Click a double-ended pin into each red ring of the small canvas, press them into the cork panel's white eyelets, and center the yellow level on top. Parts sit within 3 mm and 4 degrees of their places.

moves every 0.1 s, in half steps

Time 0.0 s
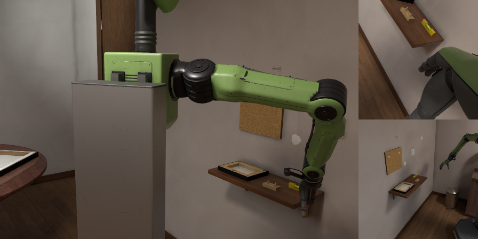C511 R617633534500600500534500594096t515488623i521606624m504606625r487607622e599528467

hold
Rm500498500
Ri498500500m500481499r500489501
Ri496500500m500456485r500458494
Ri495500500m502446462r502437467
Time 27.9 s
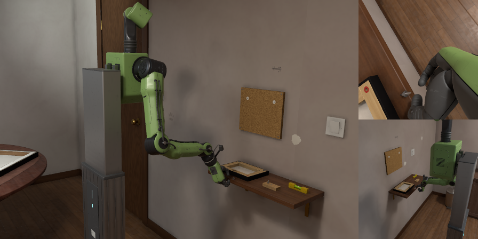C511 R569657666565546560503578438008t517530606i518563608m506544574r490540566e479598613

R510504504
R518508507
R521508510499500501500
R518506510
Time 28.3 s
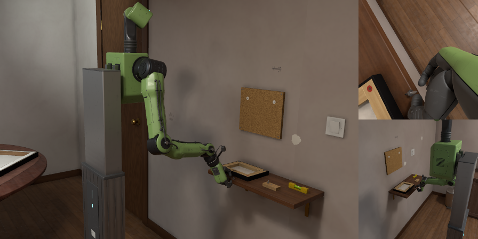C511 R573658668565547560502578437008t517530606i518563608m506544574r490540566e482599615

R513504507
R510504504500500500500
hold
R501500501
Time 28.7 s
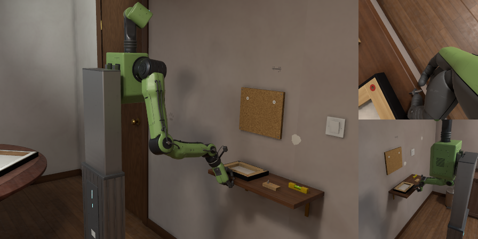C511 R575659668565547560502578437008t517530606i518563608m506544574r490540566e483599617

hold
Rt500505500i500495500
hold
Ri500495500
Rt500502500i501495500
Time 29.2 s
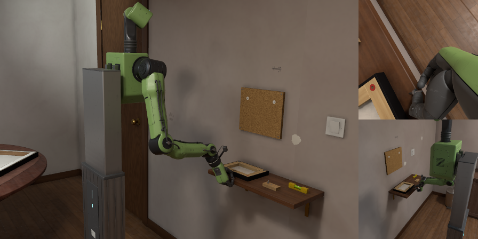C511 R574659668565547560502578437001t517535607i518558608m506544574r490540566e483599617

Ri501495500
Rt500502500i501495500
Rt500503500i500495500
Rt500501500i500499500
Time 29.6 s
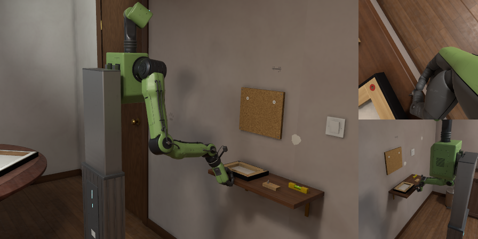C511 R574659668565547560502578437000t517536607i519553609m506544574r490540566e483599617

Rt500501498i500498498m500500499r500500499
Rm500500497r500500497
Rt501503498i501496498
Rm500500497r500500497
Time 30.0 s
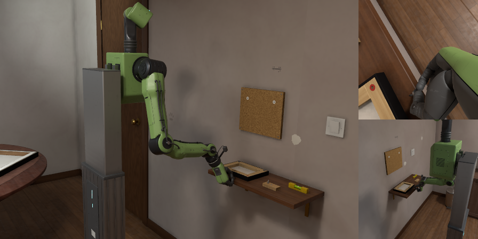C511 R574659668565547560502578437000t517536606i519552608m506544572r490540563e483599617

Rm500500497r500501498
Rt500502500i500498499m500500497r500501498
hold
R500496500
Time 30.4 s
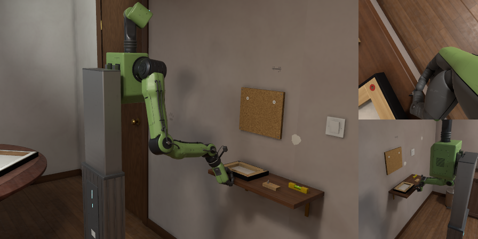C511 R574659668565547560502578437000t517536606i519552608m507544569r490541561e483599617

R500488500500498497500
R500478500500496494500
R503468500501494493500
R506462500497488492500
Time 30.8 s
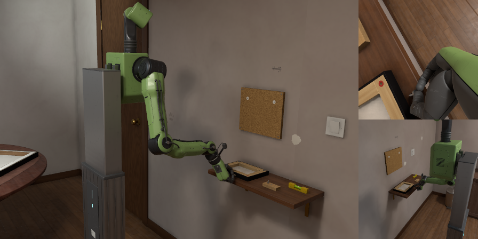C511 R575653669565544562508577437000t517536607i519552608m507544568r490541561e483599615

R509460503489478489500
R513464504476468490500
R516472501465460490500
R517480500459456493500
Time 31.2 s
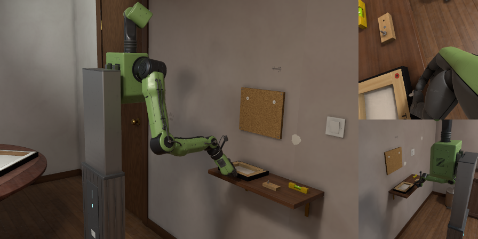C511 R577647669552553567530562428000t517536607i519552608m507544568r490541561e485597612

R517486497456456496500
R517488497456456496500
R514490497456454496500
R514492497456454499500
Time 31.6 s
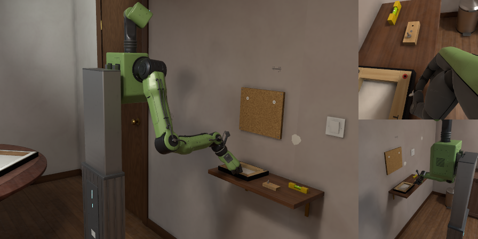C511 R579645668532573561556537426000t517536607i519552608m507544568r490541561e490596612

R514490500458454498500
R516492501459452499500
R516492501459452499500
R517492503459452499500
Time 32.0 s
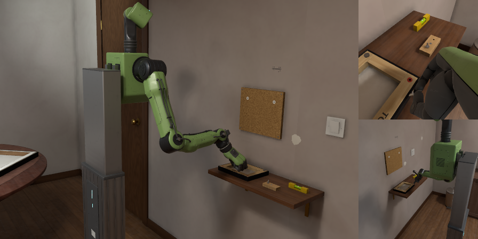C511 R582644668514589544580516442000t517536607i519552608m507544568r490541561e495596615

R518492504460450498500
R518492504460450498500
R518490504460450498500
R520490505462450499500
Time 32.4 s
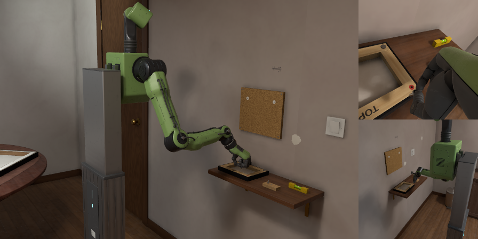C511 R586643668504598520596502473000t517536607i519552608m507544568r490541561e500595618

R520492505462450499500
R521490504463450497500
R523490503462450496500
R523494503463450497500t501503498
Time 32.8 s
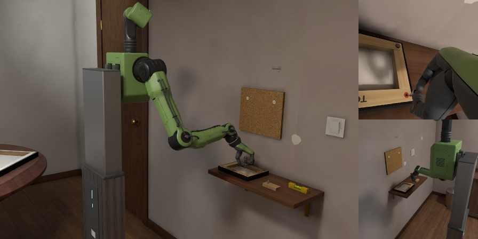C511 R591641667503600493600497509000t517536607i519552608m507544568r490541561e505595623

R523496503466454497500
R518506501472462497500
R513518501482472499500
R507524501490482499500
